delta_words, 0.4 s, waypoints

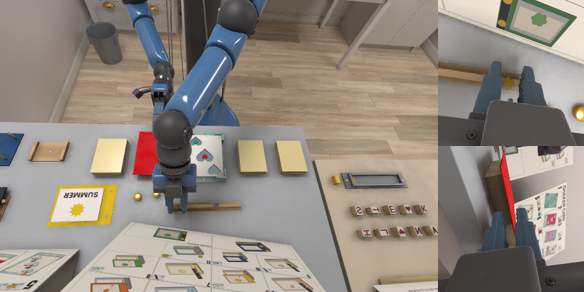R -135 571 388, 4 0 -100, 0 -100 0, 14. L -50 557 124, 2 88 -47, -100 1 -4, 23. Base. Camera 1459, 9 87 48, 99 -10 0

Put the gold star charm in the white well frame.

R away 1 L left 1 down 14 tipleft 1 B500500500
